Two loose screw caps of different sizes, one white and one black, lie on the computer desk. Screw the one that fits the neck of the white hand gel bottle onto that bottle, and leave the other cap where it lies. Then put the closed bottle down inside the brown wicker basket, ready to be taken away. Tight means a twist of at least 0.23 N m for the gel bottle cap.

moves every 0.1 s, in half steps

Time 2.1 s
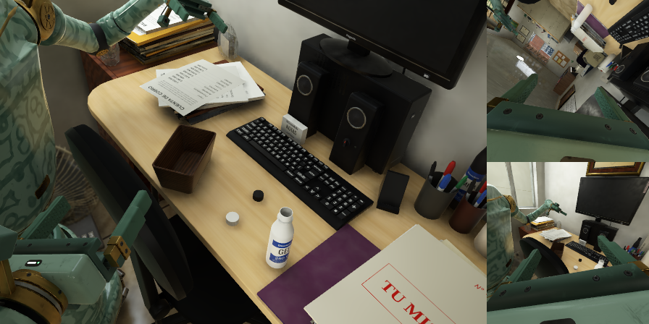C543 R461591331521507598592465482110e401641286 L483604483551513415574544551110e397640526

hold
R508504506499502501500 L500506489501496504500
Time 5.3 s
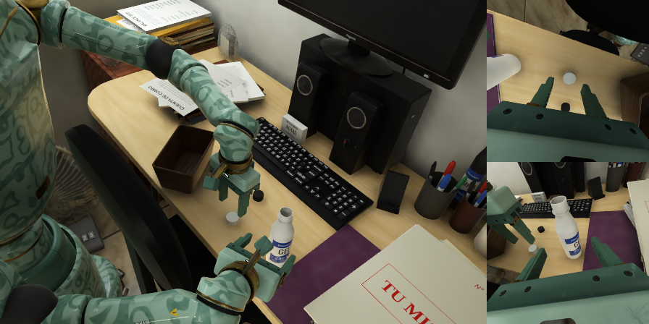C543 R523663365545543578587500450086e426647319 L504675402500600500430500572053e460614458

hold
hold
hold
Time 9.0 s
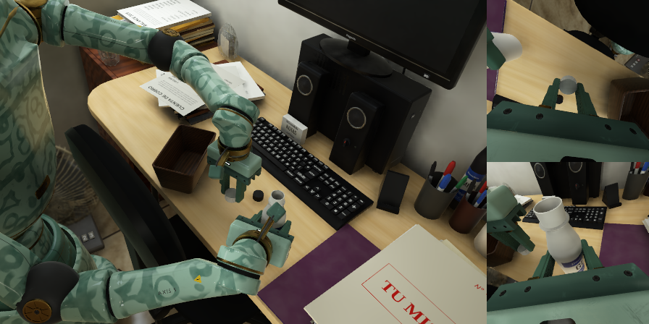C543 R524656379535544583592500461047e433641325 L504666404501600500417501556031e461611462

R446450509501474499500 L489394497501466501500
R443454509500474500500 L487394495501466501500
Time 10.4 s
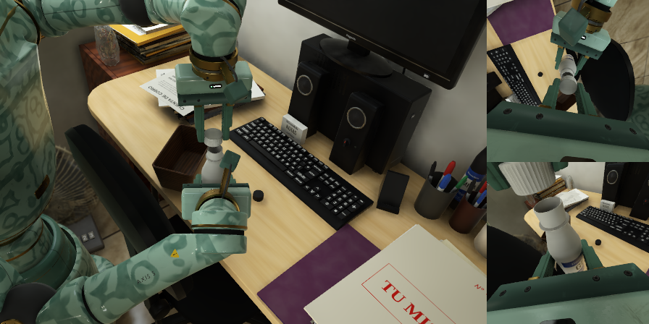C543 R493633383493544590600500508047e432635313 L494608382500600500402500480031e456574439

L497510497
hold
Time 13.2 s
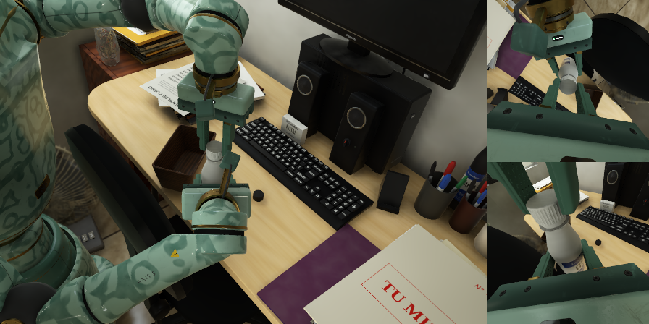C543 R493634383493543590600500508047e432636313 L496613381501600500410501543031e456576439

L497502500501610501500
L496504501501610501500
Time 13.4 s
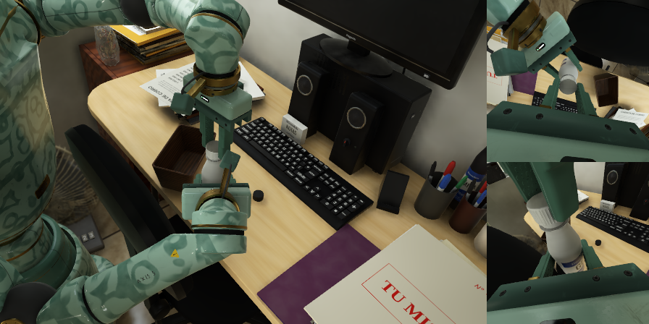C543 R493634383493543590600500508047e432636313 L496613381500600499435501576031e456574439

L494502500503608500500
L494502500503608500500e497500500
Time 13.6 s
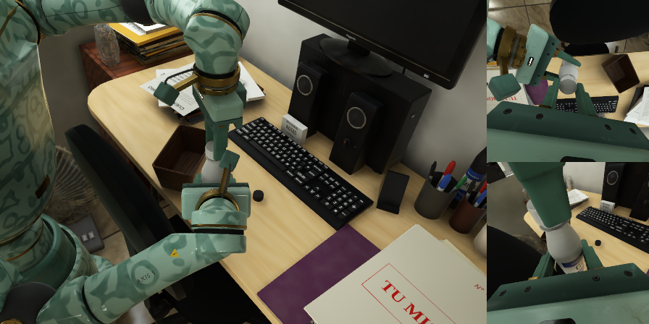C543 R493633383493543590600499508047e432636313 L496613381501600500471501596031e456573439

L496504501501608501500
L496504501501608501500
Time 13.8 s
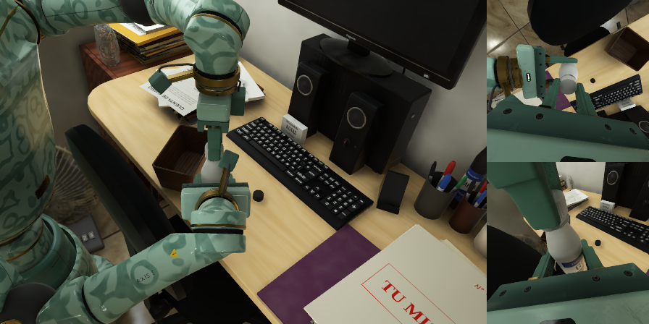C543 R493634383493544590600499508047e432636313 L496614381500600499502501600031e456573439

L496504501503608500500
L496504501501610499500
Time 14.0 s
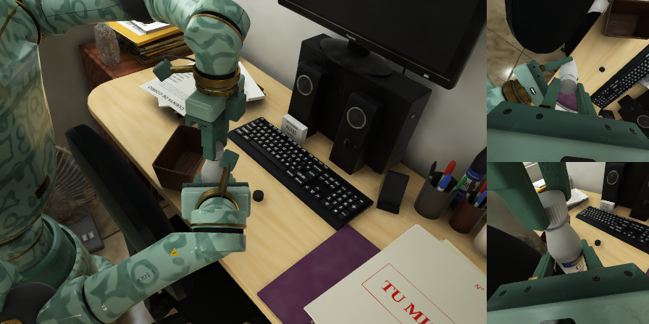C543 R493634383493544590600499508047e432636313 L496614381500600499542500591031e455572439

L496504501501610499500
L497504503503608500500
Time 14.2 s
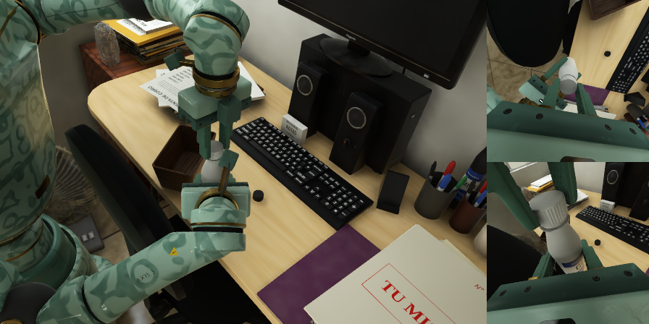C543 R493634383493544589600499508047e432636313 L495614381500600499575500566031e455571440

L499504501503608500500
L497502500500608500500
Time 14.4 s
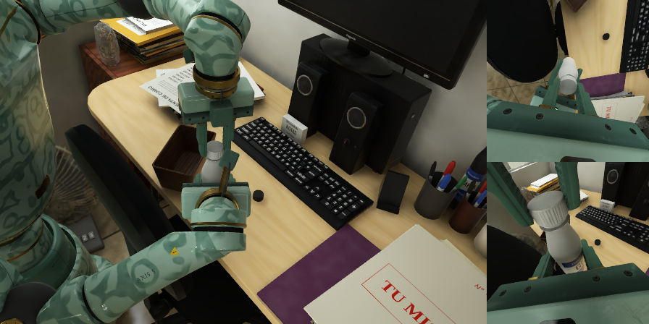C543 R493634383493544589600499508047e432636313 L495614381500600500598500520031e454570439

L497504503500608500500
L497504503500610500500
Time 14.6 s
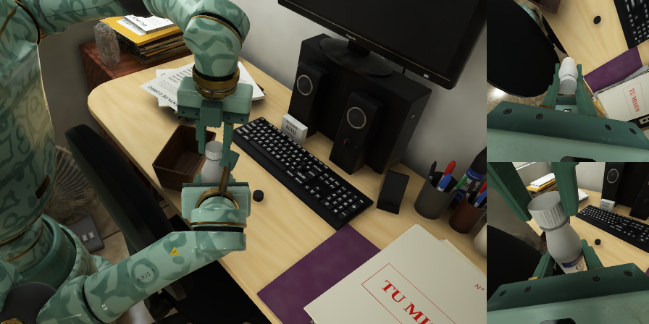C543 R493634383493545589600499508047e432636313 L495614381500600500599500489031e454569439

L499502501500610500500e501504504
L499502501500608500500
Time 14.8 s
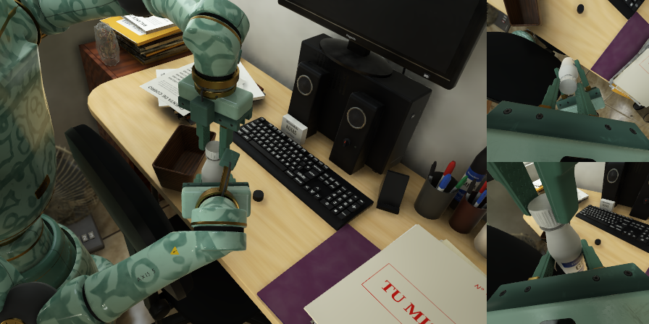C543 R493634383493545589600500508047e432636313 L495614381500600500586500450031e454569439

L499504501500600500500
L499504501500592500500
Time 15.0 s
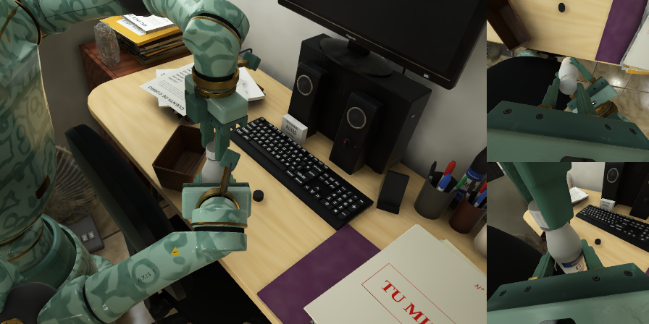C543 R493634383493545589600500508047e432636313 L495614381500600500554500416031e454568439

L499504501500578500500
L499504501499562501500
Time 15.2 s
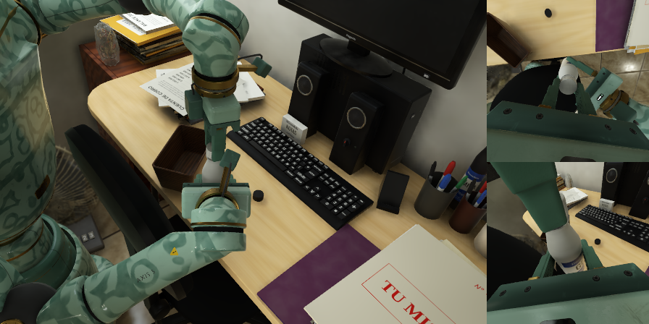C543 R493634383494545589600500507047e432636313 L495614381500600500535500406031e454568439

L497504500499536501500
hold
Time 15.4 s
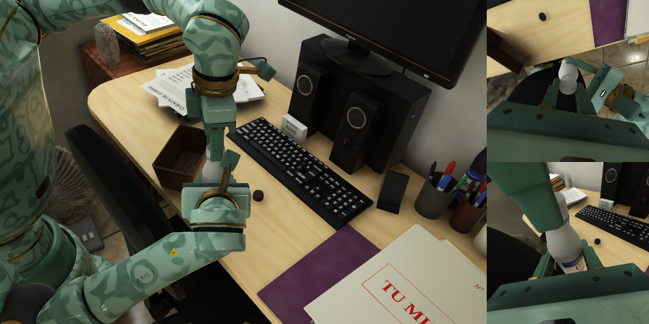C543 R493634383494545589600500506047e432636313 L495614381500600500521500402031e454568439

hold
R497494500503496500525
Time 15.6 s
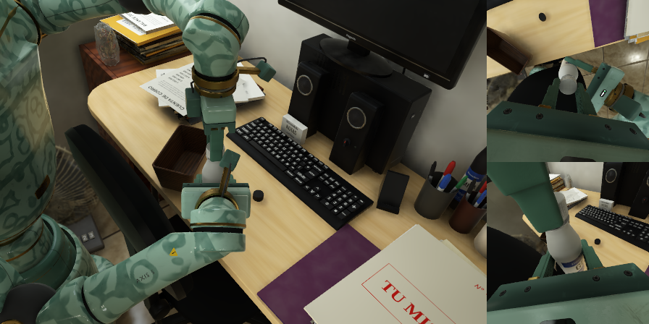C543 R493634383494545589600500507048e432636313 L495614381500600500521500402031e454568439

hold
L499500501500502500500
